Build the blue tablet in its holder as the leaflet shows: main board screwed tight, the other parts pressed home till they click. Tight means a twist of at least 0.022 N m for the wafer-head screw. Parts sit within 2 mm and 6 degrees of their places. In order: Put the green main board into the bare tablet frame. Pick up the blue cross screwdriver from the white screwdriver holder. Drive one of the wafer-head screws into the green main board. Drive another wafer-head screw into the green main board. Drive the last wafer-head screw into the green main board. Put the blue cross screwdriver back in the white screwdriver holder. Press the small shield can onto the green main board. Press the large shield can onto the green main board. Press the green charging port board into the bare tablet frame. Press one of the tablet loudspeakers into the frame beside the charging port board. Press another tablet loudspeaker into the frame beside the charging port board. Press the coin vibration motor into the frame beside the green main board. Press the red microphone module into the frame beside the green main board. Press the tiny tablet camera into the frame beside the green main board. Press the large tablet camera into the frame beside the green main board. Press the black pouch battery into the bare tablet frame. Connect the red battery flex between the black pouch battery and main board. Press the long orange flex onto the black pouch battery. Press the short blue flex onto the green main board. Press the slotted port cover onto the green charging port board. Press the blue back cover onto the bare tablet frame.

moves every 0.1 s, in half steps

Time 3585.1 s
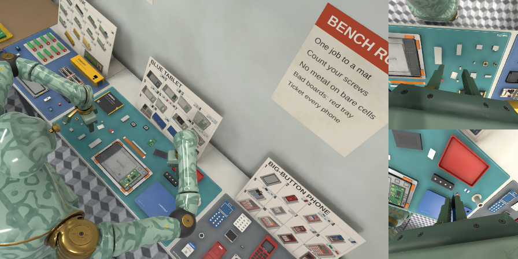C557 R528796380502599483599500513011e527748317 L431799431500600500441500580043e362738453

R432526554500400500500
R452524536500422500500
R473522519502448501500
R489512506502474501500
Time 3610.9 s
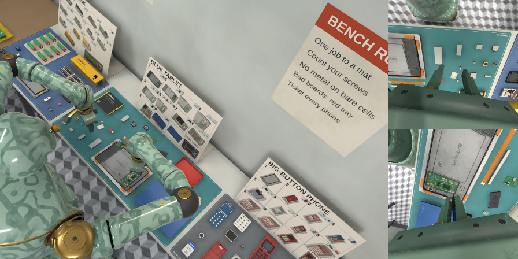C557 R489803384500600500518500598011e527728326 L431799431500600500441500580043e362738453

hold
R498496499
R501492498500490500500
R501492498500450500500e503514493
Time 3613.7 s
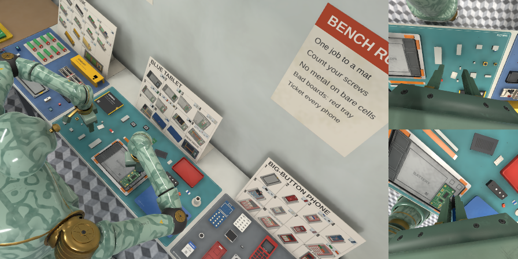C557 R489802384500600500599500516011e522758320 L431799431500600500441500580043e362738453

R498500499500384500500
R500498500500394500500
R500500500500410500500
R500500500500430500500e487522499
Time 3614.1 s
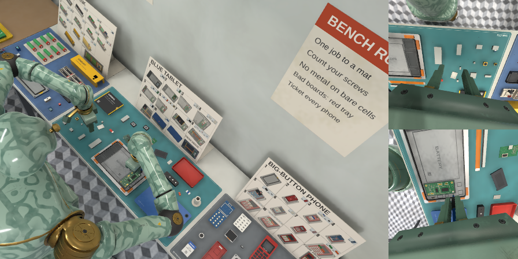C557 R489802384500600500560500580011e520762320 L431799431500600500441500580043e362738453

R498500499500450500500
R498500499500474500500
R501502498
R501504498
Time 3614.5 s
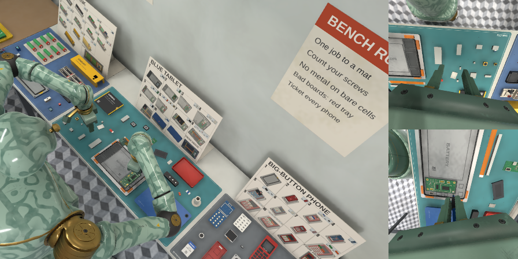C557 R489802384500600500540500592011e518765320 L431799431500600500441500580043e362738453

R500504500500500500500
hold
R498500499
hold
hold
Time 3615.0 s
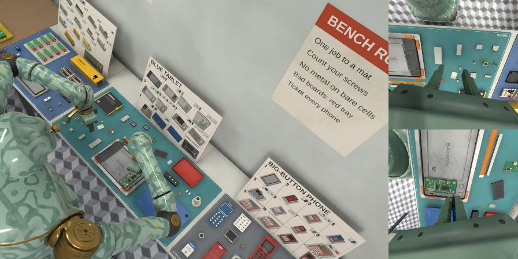C557 R489803384500600500540500592011e518765320 L431799431500600500441500580043e362738453

hold
hold
R498498499
hold
R500500500
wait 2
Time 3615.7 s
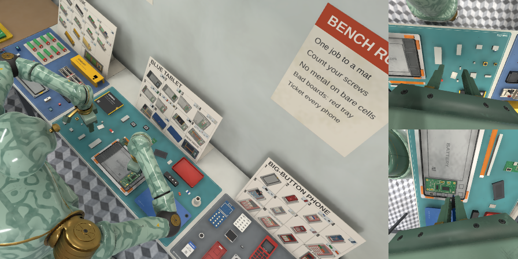C557 R489803384500600500540500592011e518765320 L431799431500600500441500580043e362738453

hold
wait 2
R498502499500548500500
R498504499500594500500
R500504500500616500500e513480499
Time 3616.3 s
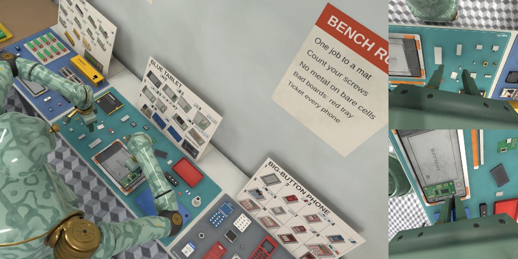C557 R489803384500600500575500566011e519763320 L431799431500600500441500580043e362738453

R500504500500618500500
R500504500500618500500
R501504498500618500500
R501504498500618500500e509482499
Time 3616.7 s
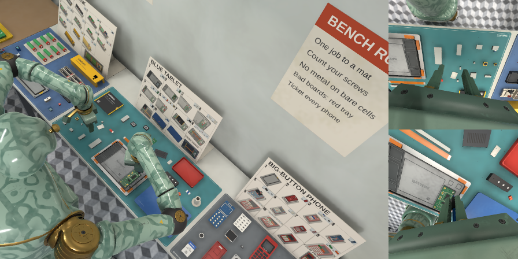C557 R489803384499600500599501487011e522757320 L431799431500600500441500580043e362738453

R498504499498618499500
R498504499498618499500
R499504497500618500500
R501504498500618500500e506484501
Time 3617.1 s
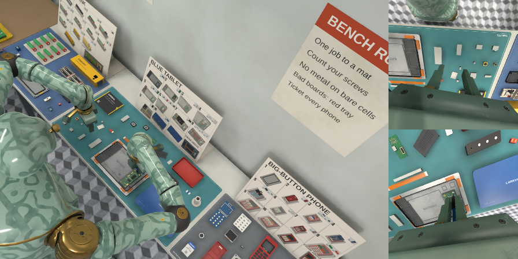C557 R489803384500600500564500423011e524752321 L431799431500600500441500580043e362738453

R500504500500620500500
R498504499498620499500
R498504499500618500500
R499504497500618500500
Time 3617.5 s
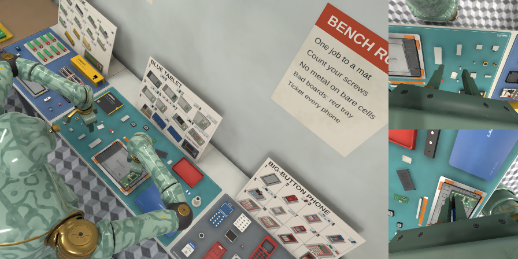C557 R489803384500600500473500404011e526748321 L431799431500600500441500580043e362738453

R499502497500618500500
R498502499497618501500e502484505
R500502500497618501500
R498502499500618500500
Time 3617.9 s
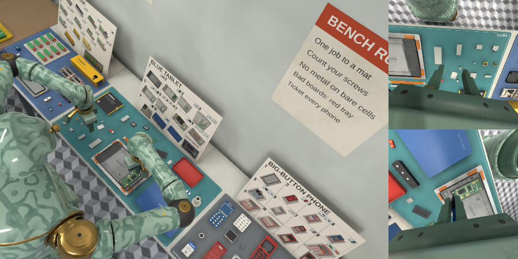C557 R489803384500600500409500458011e527743322 L431799431500600500441500580043e362738453

R498502499500618500500
R498502499500618500500
R498502499500618500500
R498502499500616500500e503482503
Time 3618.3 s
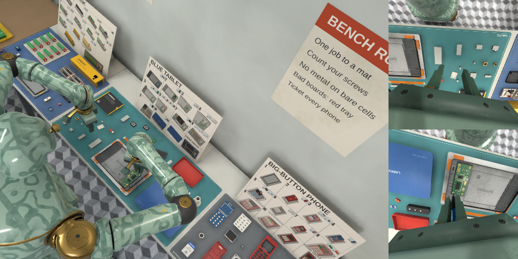C557 R488803384500600500409500542011e527738323 L431799431500600500441500580043e362738453

R498502499499616502500
R498502499499618502500
R498502499500618500500
R498502499500618500500e501482503
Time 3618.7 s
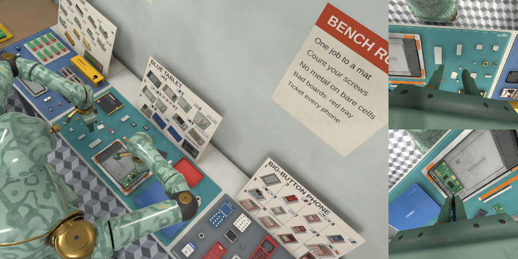C557 R489803384500600500472500596011e527733325 L431799431500600500441500580043e362738453

R498502499500610500500
R498502499500570500500
R498502499500526500500
hold
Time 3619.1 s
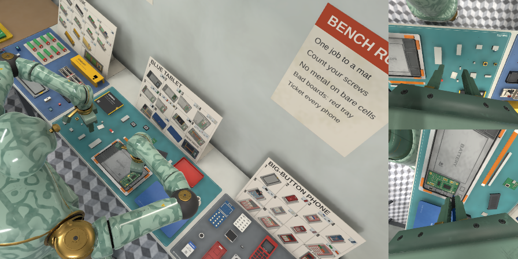C557 R488803384500600500514500599011e527730325 L431799431500600500441500580043e362738453

hold
R500496500
R500492500499492502500
R500490500500454500500
R500494500502412501500
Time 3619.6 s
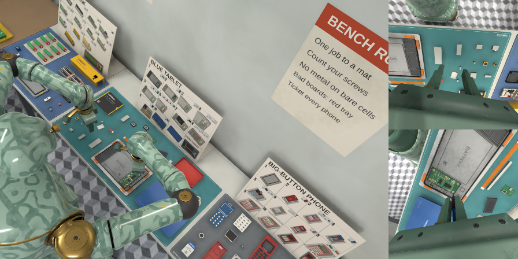C557 R489802384500600500500500600011e527730325 L431799431500600500441500580043e362738453

R498498499500390500500
R500500500500386500500
R500500500500386500500e499530493
R501500498500388500500
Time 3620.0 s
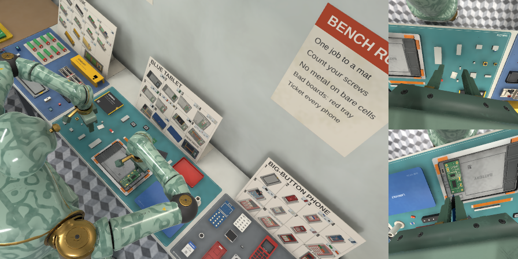C557 R489802384499600500421500561011e528735324 L431799431500600500441500580043e362738453

R499500497500388500500
R498500499500386500500
R500498500503386499500
R501498498504386500500
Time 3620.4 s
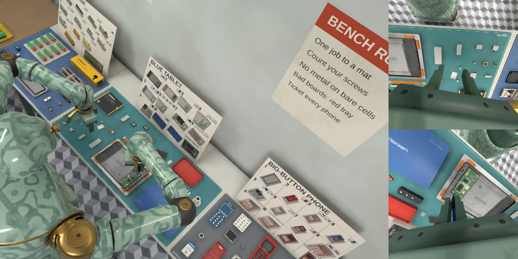C557 R489802384500600501401500483011e527740323 L431800431500600500441500580043e362738453

R502500496506388502500
R502500496505386504500e500534480
R503500499505386504500
R502500501505386504500
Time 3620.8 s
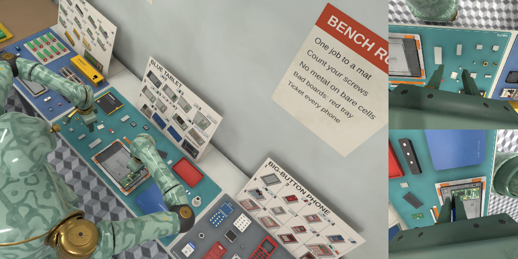C557 R489802384495600502446499416011e527746319 L431799431500600500441500580043e362738453

R502500501504386506500
R502500501501388507500
R501500503501388507500
R502498505499386506500e487520516
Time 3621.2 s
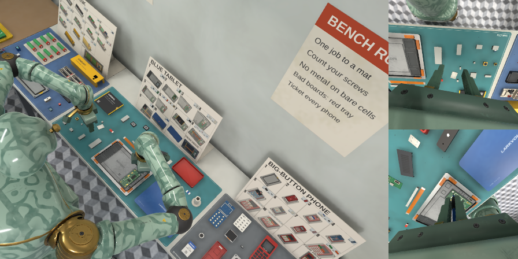C557 R490802384490599497525500403011e526750319 L431799431500600500441500580043e362738453

R500498504498386506500
R498500506498386506500
R496500505496386505500
R496500505497386503500
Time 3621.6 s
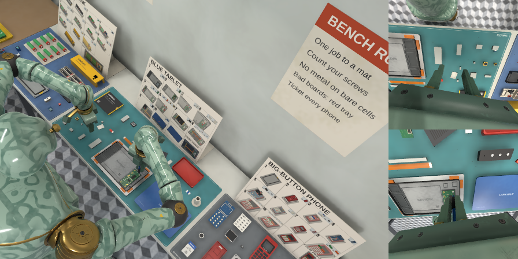C557 R489802385493599487589500454011e522753325 L431799431500600500441500580043e362738453

R494500504497388501500e478516527
R493500501497388501500
R492498499498386499500
R493498497500388500500e491512507
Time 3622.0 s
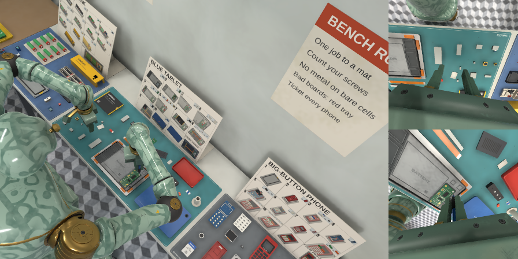C557 R488802386505599485594500534011e518756330 L431799431500600500441500580043e362738453

R493498497500398500500e499502502
R495500496500412500500e502504496
R497500497500434500500
R497500497500454500500
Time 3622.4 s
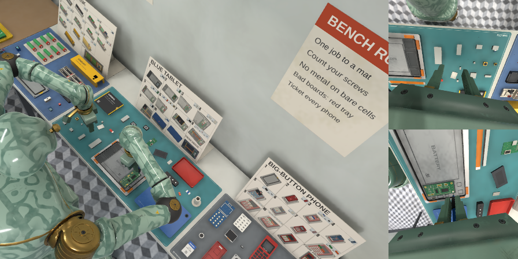C557 R487802385513599490560500580011e517758329 L431799431500600500441500580043e362738453

R499498497500476500500
R498498499500492500500
hold
R500500500
R501500498500500500500
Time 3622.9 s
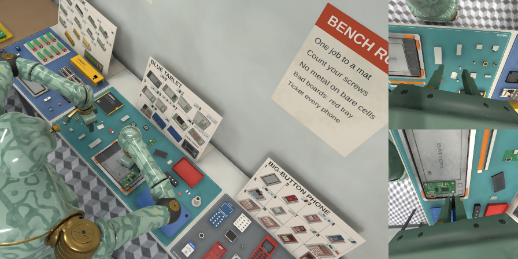C557 R487802385514599491554500584011e517759329 L431799431500600500441500580043e362738453

hold
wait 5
R498500499
R498502499
R498504499
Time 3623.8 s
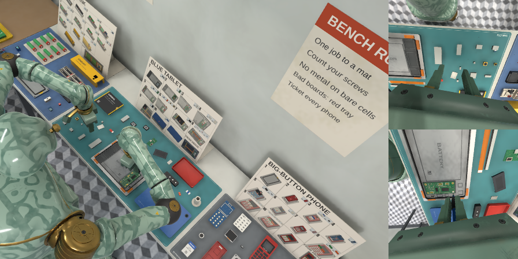C557 R487802385514599491554500584011e517759329 L431799431500600500441500580043e362738453

R500504500
hold
hold
hold
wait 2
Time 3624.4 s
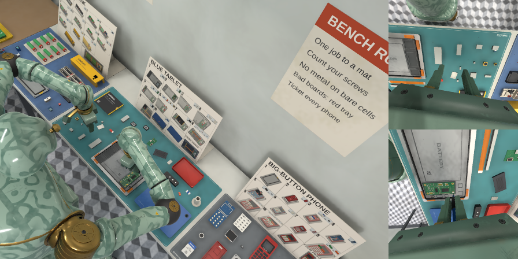C557 R487803385514599491554500584011e517760329 L431799431500600500441500580043e362738453

R498502499500508500500
R500504500500524500500
R500508500500536500500
R502510501500540500500
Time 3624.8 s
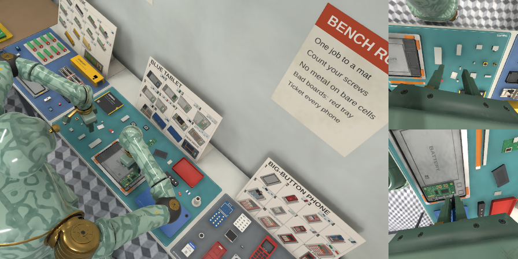C557 R487803385512599489566500575011e517758330 L431799431500600500441500580043e362738453

R502508501500540500500
R502508501500540500500
R502508501500540500500
R503506499502540501500
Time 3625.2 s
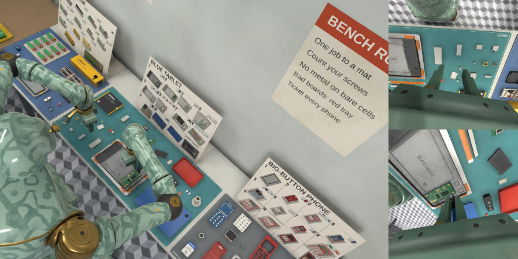C557 R487803386509598485586500551011e518755331 L431799431500600500441500580043e362738453

R503506499502540501500
R502508501500540500500
R503508499500540500500
R503508499500540500500
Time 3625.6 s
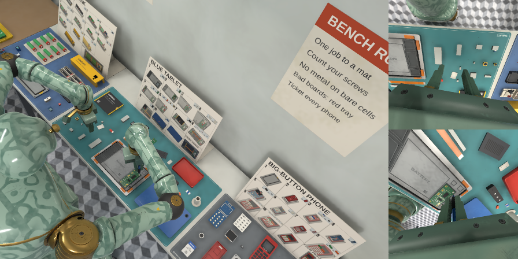C557 R488803386504599483597500524011e519753331 L431799431500600500441500580043e362738453

R503506499502540501500
R503506499500540500500
R503506499500532500500
R501506498500518500500
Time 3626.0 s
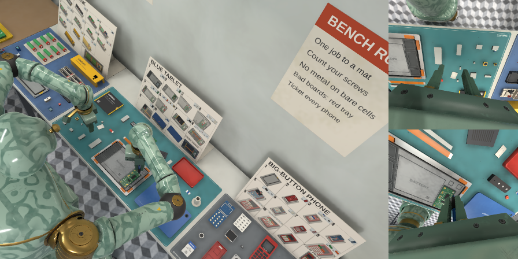C557 R488803386499598482600501500011e520751330 L431799431500600500441500580043e362738453

hold
hold
hold
R500506500
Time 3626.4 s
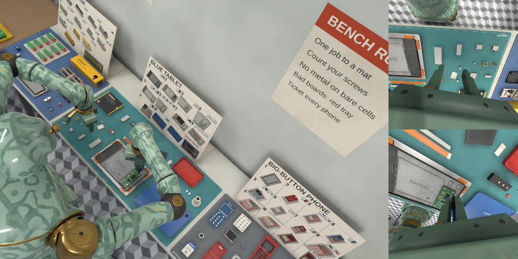C557 R489803386499598483600500499011e520751330 L431799431500600500441500580043e362738453

hold
hold
R499506497503508499500
R501506498503524499500
